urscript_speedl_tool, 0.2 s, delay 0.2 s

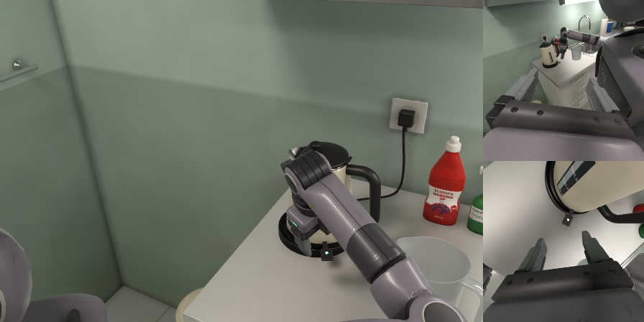R 122 588 714, 17 92 36, 80 -34 50, 69. L -456 366 429, 91 18 39, 32 32 -89, 94. Camera 714, -3 50 87, 100 6 0

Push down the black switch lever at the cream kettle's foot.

speedl(in_tool([-0.002, -0.003, -0.006, 0.00, 0.00, 0.00]), a=5) # right
rq_move(0) # right
speedl(in_tool([0.000, 0.000, 0.000, 0.00, 0.00, 0.00]), a=5) # left
rq_move(0) # left
